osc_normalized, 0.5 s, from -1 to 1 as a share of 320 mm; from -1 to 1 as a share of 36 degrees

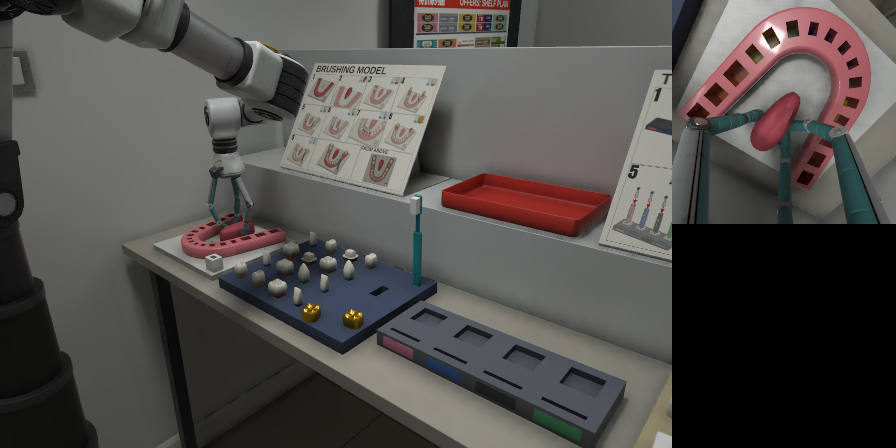R 575 -64 12, 0 0 -100, 32 95 0, 28, tips 0 -40 200, 6 6 200, -9 8 200. Base. Camera -445 -721 466, 88 32 -36, 33 -94 -3

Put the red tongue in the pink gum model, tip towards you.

[0.000, 0.000, 0.000, 0.000, 0.000, 0.000, 0.45, 0.000, -0.083, 0.006, 0.043, 0.047, 0.006, -0.039, 0.030, 0.004, 0.000, 0.000, 0.000]
